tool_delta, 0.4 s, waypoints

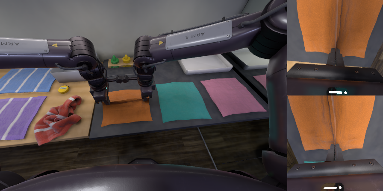R 7 450 329, 0 100 0, -14 0 99, 2. L -184 449 303, 0 100 0, 14 0 -99, 2. Base. Head 0 52. Camera 493, 0 79 61, 100 0 0

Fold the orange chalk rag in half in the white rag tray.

R500500458500500500498 L500499458500500500498 B500500500 E499500
